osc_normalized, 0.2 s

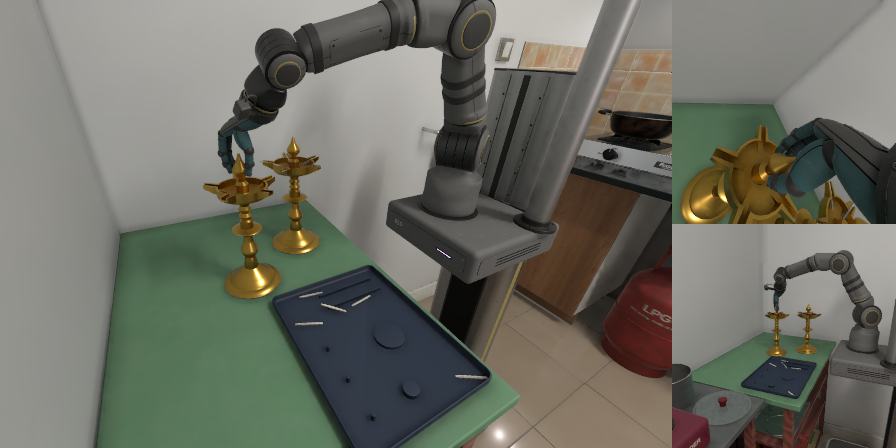R 552 -97 274, 1 0 -100, 48 -88 0, 24, tips 8 20 104, 18 57 105, 3 57 106. Base. Camera 664 483 467, -44 -76 -48, -88 48 4

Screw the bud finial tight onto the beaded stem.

[-0.004, -0.002, 0.007, -0.012, -0.001, 0.284, 0.34, -0.004, -0.009, 0.001, 0.006, 0.008, 0.000, 0.000, 0.010, 0.001, 0.000, 0.000, 0.000]
